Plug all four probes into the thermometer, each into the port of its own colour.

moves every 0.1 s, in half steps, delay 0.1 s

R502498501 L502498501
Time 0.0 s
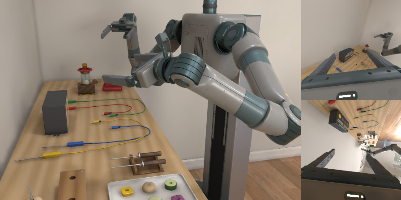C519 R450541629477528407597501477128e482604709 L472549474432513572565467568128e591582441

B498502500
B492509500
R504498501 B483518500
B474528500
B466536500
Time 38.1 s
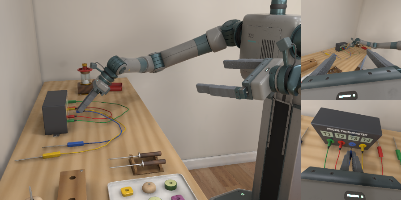C519 R413618562435575485477500597011e504576642 L539549448432513572565467568128e658582415

hold
hold
R502498501
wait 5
R497498500499500502500
R494498501498500506500
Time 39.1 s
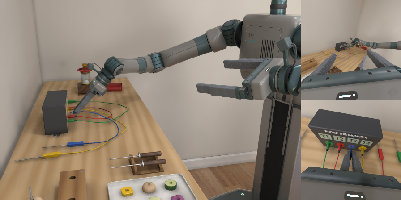C519 R411618561435574485477500597011e503576641 L539549448432512572565467568128e658582415

R490498500
R488498499
R484496498
R482496497
R480496497
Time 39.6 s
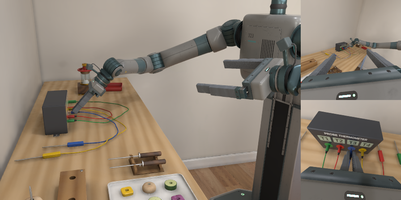C519 R409618560434573484477500597011e503576640 L539549448432512572565467568128e658582415

R477496498
R474496496
R474496496
R472498497
R472496497
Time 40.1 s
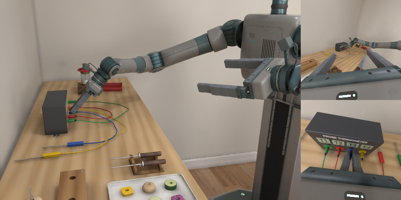C519 R407618560435575485477500597011e502575637 L539548448432512572566467568128e658582415

hold
hold
hold
R486496499
R490498500
R496498502
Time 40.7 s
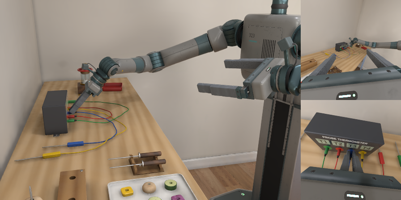C519 R406618560435575485477500597011e502575637 L539549448432512572566467568128e657582415

R500498503
R503496502
R502496501
R502496501
hold
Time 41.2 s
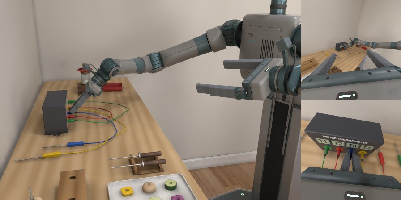C519 R406618560434573485477500597011e502576638 L539549448432513572565467568128e658582415

hold
hold
R502496501499500502519
hold
hold
hold
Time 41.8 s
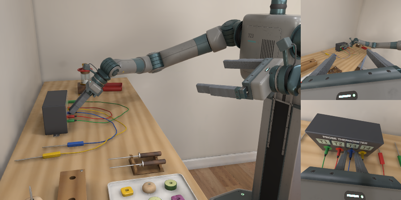C519 R406618560433573484477500597030e503576639 L539549448432512572565467568128e658582415

R505496504
R514486505
R526470509
R537452510
R549434514e500486524
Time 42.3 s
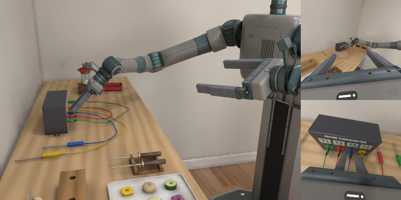C519 R409615560433573484477500597030e503575640 L539549448432512572565467568128e658582415

R557418514
R559410514
R554412515
R543426512
R530444510
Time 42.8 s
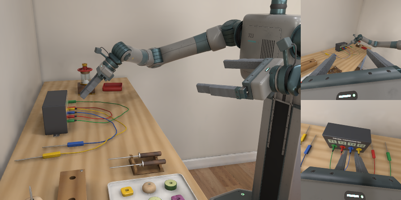C519 R420597563433572484477500597030e502569648 L539549448432512572565467568128e658582415

R520464507
hold
hold
hold
hold
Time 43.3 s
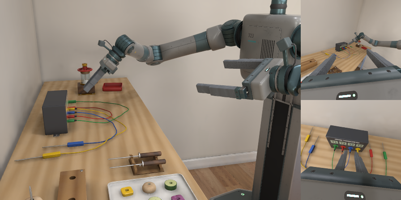C519 R423593564433573484477500597030e502567649 L539549448432512572565467568128e658582415

R502498501
hold
hold
hold
hold
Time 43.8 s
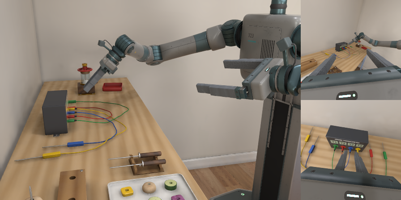C519 R423593564433573484477500597030e502567649 L539549448432512572565467568128e658582415

hold
hold
hold
hold
hold
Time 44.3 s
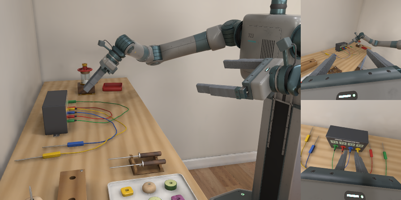C519 R423593564433573484477500597030e502567649 L539549448432512572565467568128e658582415

done
